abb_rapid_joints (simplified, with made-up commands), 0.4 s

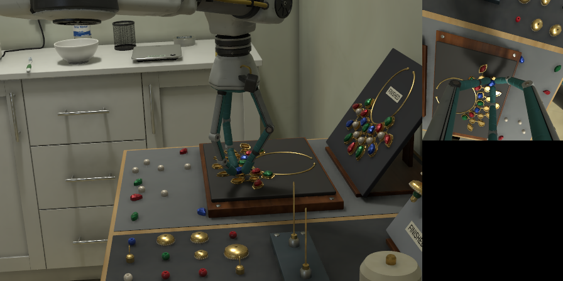R joints 102 30 -106 83 -82 78 64, 586 -74 53, 0 0 -100, -98 21 0, 13, tips 0 -13 200, 10 6 199, -11 7 199. Torso joints 294. Base. Camera 569 -1212 489, -2 95 -32, 100 1 -4
MoveAbsJ [102.0,29.9,-106.4,83.4,-82.5,77.9,63.9], v10, fine, tool0;
g_MoveTo 12.6;
Set_thumb [0.0,-12.7,199.5];
Set_index [10.3,6.1,199.1];
Set_middle [-11.5,7.0,199.5];
Set_torso [293.6];
Set_base [0.0,0.0,0.0];

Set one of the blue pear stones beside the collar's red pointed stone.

MoveAbsJ [101.3,29.9,-106.7,83.5,-82.9,77.1,64.5], v20, fine, tool0;
g_MoveTo 10.4;
Set_thumb [0.0,-12.0,199.3];
Set_index [9.0,5.4,199.4];
Set_middle [-9.9,6.8,198.6];
